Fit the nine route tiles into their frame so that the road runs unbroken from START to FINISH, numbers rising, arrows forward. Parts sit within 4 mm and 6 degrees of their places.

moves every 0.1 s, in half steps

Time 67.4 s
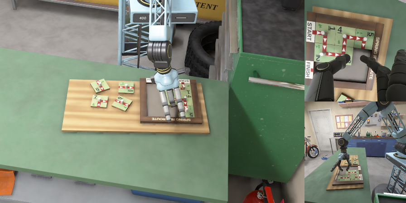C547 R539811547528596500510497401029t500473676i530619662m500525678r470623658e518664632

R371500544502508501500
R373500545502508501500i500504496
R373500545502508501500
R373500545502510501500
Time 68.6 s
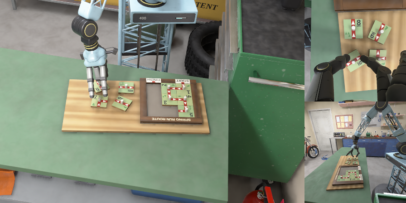C547 R464811574527596495492497400029t500473676i530625657m500525678r470625657e486659645

R473508508
R490508502r500503497
R498506499
R500502500
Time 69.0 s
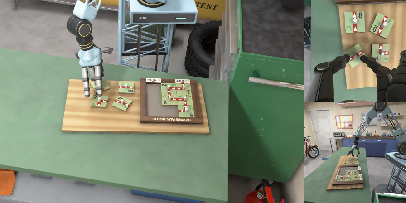C547 R460813575528596495491497400029t500473676i530625657m500525678r470622659e484660645

hold
hold
R500500500r500503497
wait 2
R500508500t500503500m500496499r500502498
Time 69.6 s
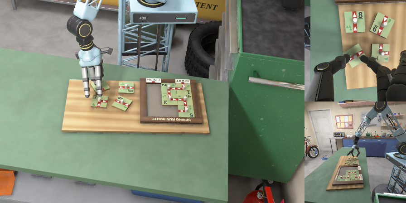C547 R460813575527596495491497400029t500473676i530625657m500525678r470622659e484660645

R498516499500502500500t500504500m500494499
R498524499m500494500
R500526500t500504500m500495500
R500522500t500504500m500496500
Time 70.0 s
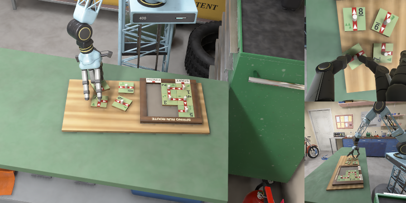C547 R460818575527596495490498400018t500477675i530625657m500519678r470621660e483662643

R500514500t500504500m500495500
Rt500504500m500495500
Rt500504500m500501500
R501504498t500504501
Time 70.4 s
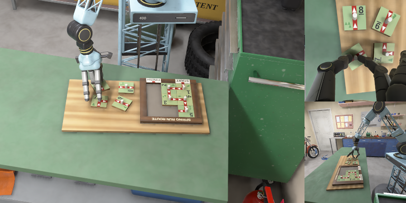C547 R460819575527596495490498401013t500481675i530625657m500517678r470621660e482663642

Rt500504500m500501499
R501502498t500504501
R501502498t500505500
Rt500502500
R503500499t500502499i500499501m500496499
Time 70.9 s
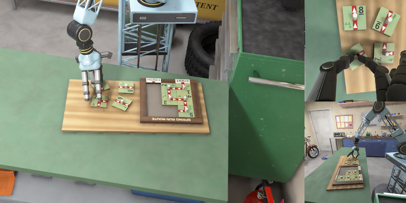C547 R460819575527596495490498400011t500484676i530625657m500518678r470621660e482663642

R501498498t500504498i500494505m500491497r500499501
R501492498i500493506r500494505
R500480500i500492506m500494498r500493506
R504470500499502502500t500502499i500492506m500497499r500495504
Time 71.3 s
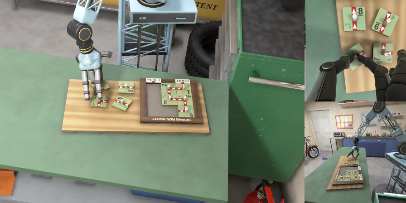C547 R460817575527596495490498401009t500484676i530618662m500517677r470617664e483662643

R515462495499510502500i500492506r500498501
R531458489500520500500r500501499
R552464478499536502500i500496503e553474518
R572476472499550502500t500503499i500497502m500495499e566476514
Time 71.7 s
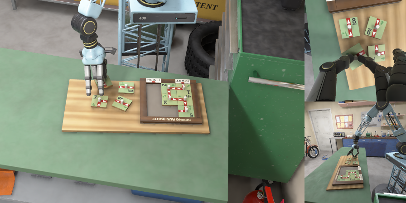C547 R464810573526596492480497402009t500484676i530611667m500517678r470612668e490657647

R587488467499560502500t500504498i500497502r500503497
R588496465499562502500t500505498i500495503m500493498r500502499
R583500467499558502500i500494504m500492497r500500499
R576500469500552504500t500505498i500493504r500499500
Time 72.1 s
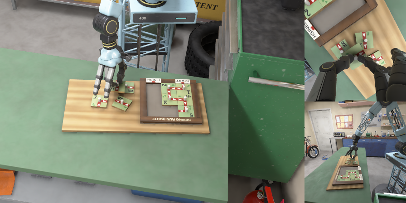C547 R483808565517597481438496422009t500484676i530606671m500516678r470612668e504654648

R570500473501550503500i500493504m500492497r500497502
R568500472499546502500r500492505e552496500
R565500473499544502500i500495502r500492505e543498501
R563500474501544503500e544500499
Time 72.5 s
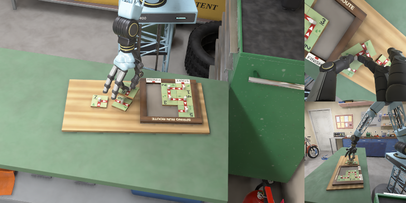C547 R497808559508597477415495447009t500484676i530599674m500516678r470605672e516653648

R563500474501544503500i500496502r500495502e549502497
R563500474499542502500e554506494
R563498474499542502500i500497501r500496502e558508491
R561498473501544503500r500495502e561510489
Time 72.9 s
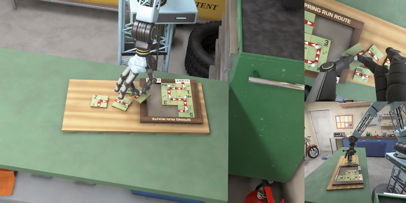C547 R508808554501597476404494472009t500484676i530596676m500516678r470600674e527654647

R562500471502544501500e562514487
R564502472502546501500e562518487
R565500473501546503500e562520487
R566500471501546503500e571524486
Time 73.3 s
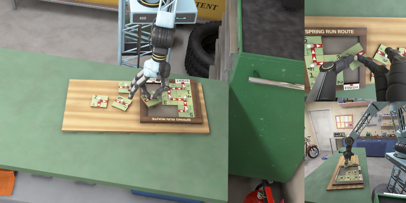C547 R523808548491597479401492507009t500484676i530594676m500516678r470595676e539658644

R569502470502550501500e582532484
R577502467502554501500e592540482
R574500468502552501500
R558502474502540501500
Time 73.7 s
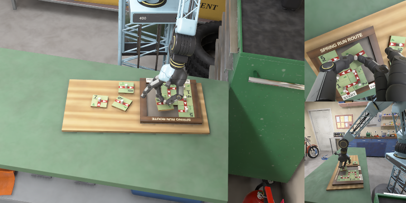C547 R538808541484598485410491543009t500484676i530594676m500516678r470595676e556665640

R535506484500526500500
R514512493500512500500
R503516497
R498518499t500504499i500502499m500494498r500501500
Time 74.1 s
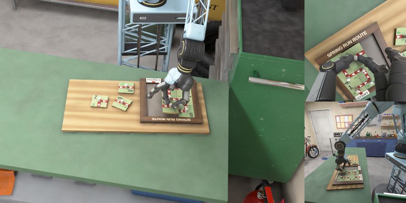C547 R542810539482598488416491553009t500484676i530594676m500516678r470595676e562669638

R498516499t500502500i500507497m500496499r500506497
R500510500i500511495r500509495
Rt500503499i500511495r500510495
R500502500i500508495r500509495
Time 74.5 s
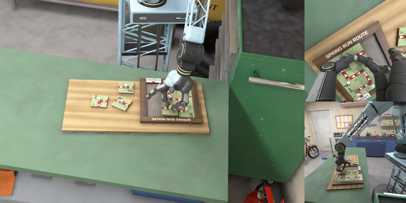C547 R542813539482598488416491553009t500484676i530604672m500517678r470603672e563670636

Ri500505497
hold
Ri500503498r500502499
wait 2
R501500503501500498500
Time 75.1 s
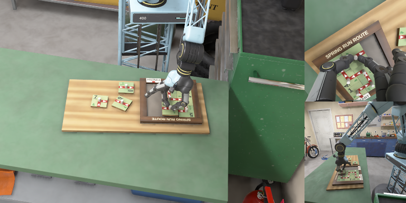C547 R542813539482598488416491553009t500484676i530610668m500517678r470610668e563670636

R500502504500502496500
R500502504500502494500
R501502503500500496500
R500506500
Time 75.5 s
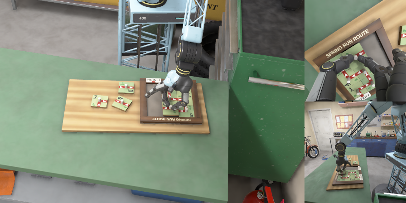C547 R543813539485598488416494554009t500484676i530610668m500517678r470610668e561670636

R500510500
R499508497
R500506496498500499500
R500506500492500499500
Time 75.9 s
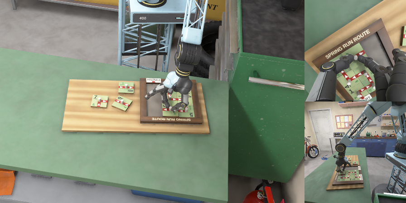C547 R543815539485598487416495554009t500484676i530610668m500517678r470610668e561670635

R500510504486500498500
R501508507487500499500
R501508507491500501500
R503508503496500500500
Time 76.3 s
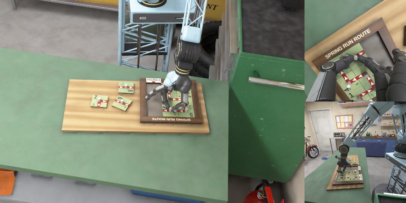C547 R543817540486597479416499554009t500484676i530610668m500517678r470610668e561669638

R504506502
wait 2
R500502500
Ri500499501m500494498r500499500
Rt500504498i500497502m500493497r500497502
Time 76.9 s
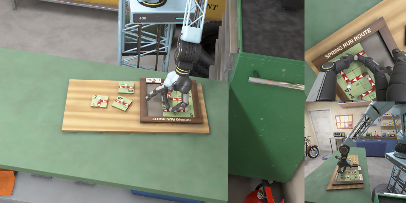C547 R543817540486597479416499554009t500484676i530610668m500517678r470609669e562669638

Ri500494504m500492497r500495503
Rt500503499i500495503m500494498
R500500500t500501500i500501500m500498500r500500499
R500498500t500499500i500504497m500501500r500503498
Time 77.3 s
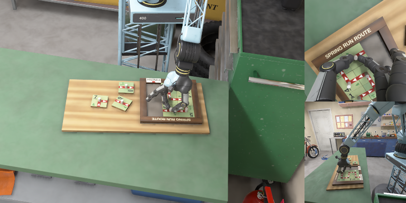C547 R543817540486597479416499554010t500484676i530607670m500517678r470605671e561669638

R500496500t500499500m500501500
R500492500t500499500m500501500
R498484499t500499500m500501500
R494476500t500497500m500503500
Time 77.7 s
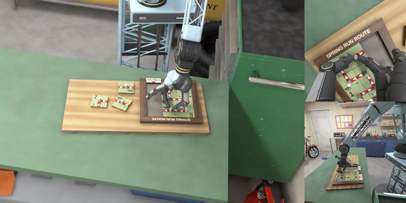C547 R543815540486597479416499554012t500483676i530609668m500518678r470609669e561668638

R477476503500504500500t500492500i500505497m500507500r500505497
R456478506500506500500t500490500i500509494m500508500r500510493
R422486511499512502500t500492500i500512492m500505500r500512491
R392494514499516502500i500510493m500502500r500510492
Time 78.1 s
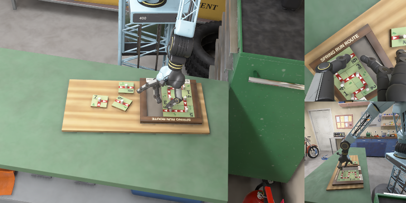C547 R531811542484596479419499559028t500474676i530620661m500525678r470618662e558665640

R370500515501518503500i500506495r500507494
R363500517502518501500i500503497r500505496
R360500518501520503500
R360498518499520502500i500505496
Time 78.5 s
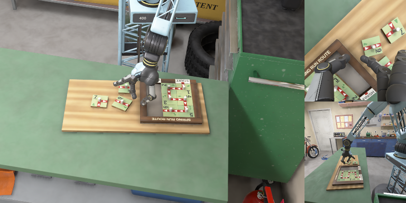C547 R503811545480596482428498569029t500473676i530621660m500525678r470625657e548664637

R361500516499520502500e442500478
R361500516501520503500e440502477
R366500516501520503500i500501499
R379500515501518503500
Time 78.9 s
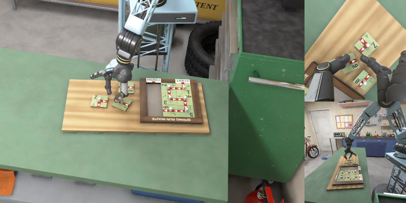C547 R475811549477596486438497579029t500473676i530625656m500525678r470625657e535665633

R408500514501514503500
R438502509499508502500
R471504503499504502500
R488506502
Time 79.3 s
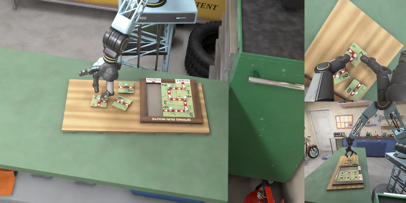C547 R463812551476596487443497582029t500473676i530625657m500525678r470625657e529666630

hold
R500502500
hold
hold
hold
